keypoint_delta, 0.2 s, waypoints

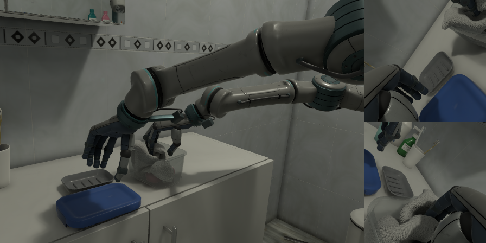R -53 292 795, -27 96 3, -96 -27 8, 25, tips 15 28 121, 21 66 122, 4 71 123, -13 67 119, -27 68 108. L -145 267 611, -19 97 -16, 65 0 -76, 65, tips 15 -7 122, 21 -88 123, 4 -88 123, -13 -89 119, -28 -89 104. Camera 1167, 1 24 97, 100 -6 0

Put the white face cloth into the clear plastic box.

R500497501504501498496499498t500497501i500501500m500499500r500497501l500498500 L500500500497499505504499497t500496500i500505500m500505500r500505500l500504501
